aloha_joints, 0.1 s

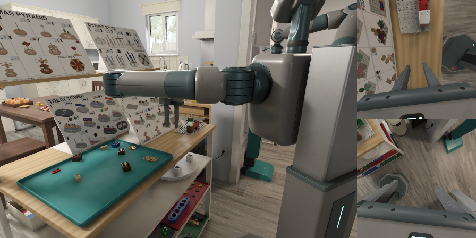R joints -15 130 21 118 126 -74 35, 460 -389 305, 0 0 -100, 0 -100 0, 128. L joints 89 52 -91 117 89 -89 16, 537 263 98, 1 0 -100, -76 -65 0, 44. Torso joints 673. Base. Camera -431 671 458, 87 -40 -30, -42 -91 -1
[1.562, 0.902, -1.589, 2.042, 1.547, -1.547, 0.272, 0.34, -0.258, 2.274, 0.365, 2.054, 2.199, -1.297, 0.618, 1.00, 0.673, 0.000, 0.000, 0.000]

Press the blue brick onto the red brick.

[1.547, 1.074, -1.597, 2.104, 1.530, -1.532, 0.194, 0.34, -0.260, 2.274, 0.364, 2.057, 2.195, -1.293, 0.620, 1.00, 0.675, 0.000, 0.000, 0.000]
